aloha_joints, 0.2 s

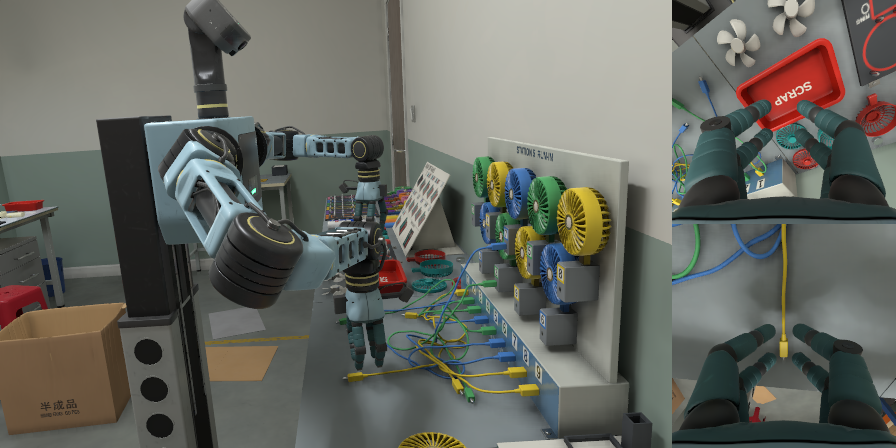R joints 49 61 -79 129 59 -83 150, 328 -194 844, 0 0 -100, 15 -99 0, 17, tips 18 -16 131, 19 17 131, -19 17 131, -19 -17 131. L joints 63 82 -67 125 84 -88 -76, 377 320 964, 0 0 -100, 48 88 0, 26, tips 18 21 131, 19 -21 131, -19 -21 131, -19 21 131. Torso joints 728. Base. Camera 304 -1063 1288, -2 98 -22, 100 0 -7
[1.092, 1.432, -1.177, 2.188, 1.466, -1.541, -1.329, 0.23, 0.018, 0.021, 0.131, 0.019, -0.021, 0.131, -0.019, -0.021, 0.131, -0.019, 0.021, 0.131, 0.851, 1.069, -1.375, 2.258, 1.024, -1.447, 2.611, 0.15, 0.018, -0.016, 0.131, 0.019, 0.017, 0.131, -0.019, 0.017, 0.131, -0.019, -0.017, 0.131, 0.728, 0.000, 0.000, 0.000]

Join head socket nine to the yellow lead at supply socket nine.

[1.092, 1.432, -1.177, 2.188, 1.466, -1.541, -1.329, 0.23, 0.018, 0.021, 0.131, 0.019, -0.021, 0.131, -0.019, -0.021, 0.131, -0.019, 0.021, 0.131, 0.817, 1.045, -1.402, 2.213, 0.966, -1.405, 2.600, 0.15, 0.018, -0.017, 0.131, 0.019, 0.016, 0.131, -0.019, 0.017, 0.131, -0.019, -0.016, 0.131, 0.728, 0.000, 0.000, 0.000]
